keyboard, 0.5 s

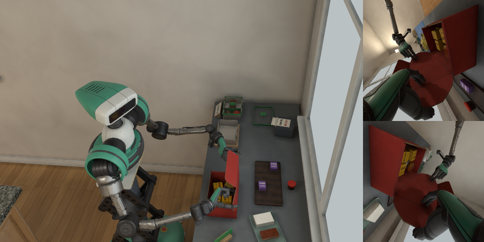R 119 1422 1083, 96 27 4, -4 0 100, 67, tips 15 6 125, 23 89 126, 6 88 125, -10 40 65, -21 39 59. L 170 1422 1363, 89 28 -37, 38 2 92, 69, tips 15 -5 124, 24 -89 125, 7 -90 125, -10 -40 66, -21 -39 59. Base. Camera 1607, -6 64 77, 100 10 0

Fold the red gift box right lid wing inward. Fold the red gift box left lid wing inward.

R> a12 r1 w7 e12 l1 x17 thumb 1 16 -1 index -1 -7 0 middle 0 -8 -1 ring 0 0 -2 little 0 1 -2 L> a13 q12 x29 thumb 1 -13 -2 index 0 10 0 middle 0 9 -1 ring 0 0 -5 little 1 0 -4
